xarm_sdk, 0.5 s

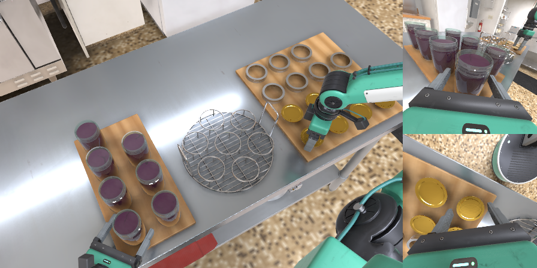R 291 -548 40, 0 0 -100, -26 97 0, 84. L 490 -16 53, 33 -91 -24, -94 -34 0, 92. Base. Camera 194 31 882, 35 -38 -86, -75 -66 -2
right.set_servo_cartesian([291.0, -548.0, 40.0, 179.8, 0.2, -165.2])
right.set_gripper_position(649)
left.set_servo_cartesian([489.8, -16.0, 53.2, -179.5, -76.2, -70.9])
left.set_gripper_position(711)
base.move(0.0, 0.0, 0.0)

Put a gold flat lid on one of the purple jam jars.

right.set_servo_cartesian([291.0, -547.8, 34.5, 179.9, 0.3, -165.3])
right.set_gripper_position(417)
left.set_servo_cartesian([491.4, -22.3, 52.4, -179.4, -76.2, -70.9])
left.set_gripper_position(402)
base.move(-0.1, 0.0, 0.0)
